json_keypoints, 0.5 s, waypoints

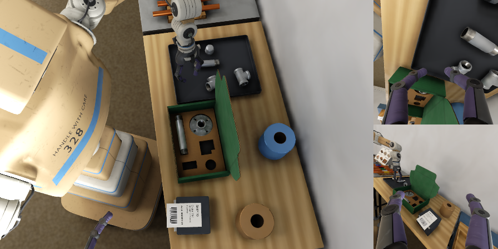R 306 -265 348, 56 82 -7, 80 -52 29, 126, tips 0 -74 146, 0 74 147. L 316 343 85, 15 -19 -97, 64 77 -5, 36, tips 0 27 146, 0 -26 146. Base. Camera 446 -231 1181, -8 33 -94, 97 26 1
{"right": {"points": [238.5, -363.5, 356.5, 247.8, -226.5, 326.7, 364.6, -303.0, 369.4], "thumb": [0.0, -74.4, 146.1], "index": [0.0, 73.6, 146.7]}, "left": {"points": [298.1, 366.0, 201.8, 334.4, 364.9, 84.0, 298.4, 321.8, 86.7], "thumb": [0.0, 26.6, 146.2], "index": [0.0, -26.2, 146.3]}, "base": [0.0, 0.0, 0.000]}

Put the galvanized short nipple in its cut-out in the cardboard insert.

{"right": {"points": [238.3, -363.5, 356.5, 247.6, -226.6, 326.7, 364.5, -303.1, 369.5]}, "left": {"points": [282.9, 405.1, 193.8, 334.8, 403.2, 82.0, 279.7, 406.2, 70.6], "thumb": [0.0, 26.1, 146.2], "index": [0.0, -26.3, 146.3]}, "base": [0.2, 0.1, 0.000]}
